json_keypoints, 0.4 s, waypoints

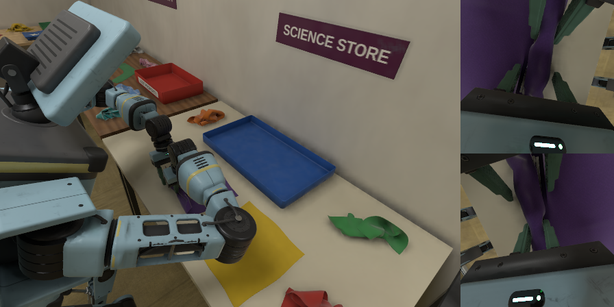R 435 -36 35, 3 27 -96, 99 -14 -1, 24. L 444 34 26, -5 -34 -94, -99 14 0, 63. Base. Camera 125 -643 714, 53 58 -62, 75 -66 2
{"right": {"points": [431.0, -68.0, 150.8, 412.7, -33.1, 35.3, 456.8, -39.2, 35.0]}, "left": {"points": [449.6, 75.2, 138.9, 402.4, 40.1, 26.3, 484.8, 28.5, 26.1]}, "base": [0.0, 0.0, 0.000]}

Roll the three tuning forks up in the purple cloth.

{"right": {"points": [431.0, -68.0, 151.0, 415.3, -33.5, 35.4, 454.0, -38.9, 35.2]}, "left": {"points": [449.4, 75.3, 135.0, 402.4, 40.1, 22.4, 484.8, 28.6, 22.4]}}
